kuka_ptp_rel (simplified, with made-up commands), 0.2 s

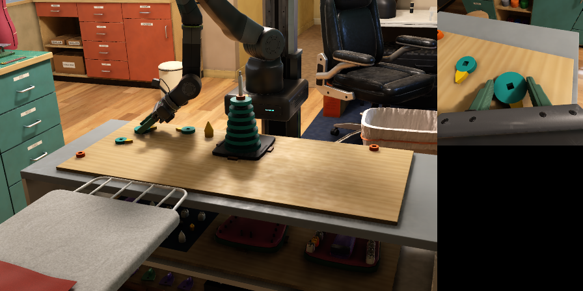R joints 34 58 117 -144 48 -4, 458 -316 32, 31 -72 -62, -92 -39 0, 56. Torso joints 498. Base. Camera 1922 642 662, -84 -38 -38, -40 92 -5

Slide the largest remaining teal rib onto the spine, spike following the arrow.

PTP_REL {A1 -1.46, A2 -3.86, A3 1.57, A4 2.38, A5 -1.82, A6 -2.11}
GRIP(45.9)
